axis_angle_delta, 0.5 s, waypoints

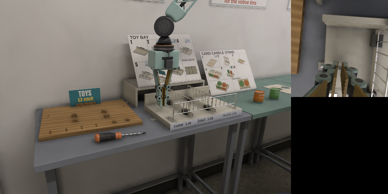R 699 -430 79, 0 0 -100, -100 7 0, 7. Base. Camera 1182 393 411, -41 -86 -31, -90 43 0

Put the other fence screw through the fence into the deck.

position: -4.3 1.1 7.1; rotation: 0.19 0.20 0.96 0.7; gripper: 0.0
base: 0.0 0.0 0.0
